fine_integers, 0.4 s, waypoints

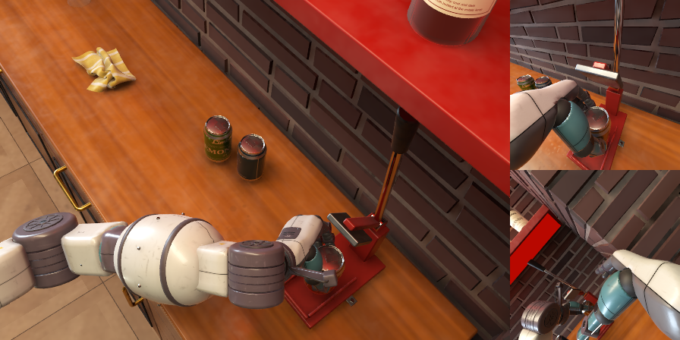R 655 -231 256, 62 78 -10, 79 -62 6, 119, tips 21 -14 152, 30 130 154, 6 130 155. L 916 -48 125, 34 -35 -88, -71 -71 1, 59, tips 21 -15 153, 30 -95 154, 6 -94 154. Camera 554 -223 954, 38 42 -82, 79 -61 6
65491,-23120,25589,-17716,-9195,-16430,11900,2126,-1354,15192,2996,12955,15362,572,13023,15453,91642,-4802,12492,26496,-10910,6805,5889,2101,-1547,15305,3014,-9523,15415,576,-9429,15437

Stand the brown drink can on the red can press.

65495,-23114,25596,-17717,-9199,-16427,11900,2124,-1353,15192,2996,12954,15362,572,13022,15453,91691,-4808,11698,26449,-10914,6815,4392,2117,-2551,15233,2989,-8998,15349,606,-9047,15366
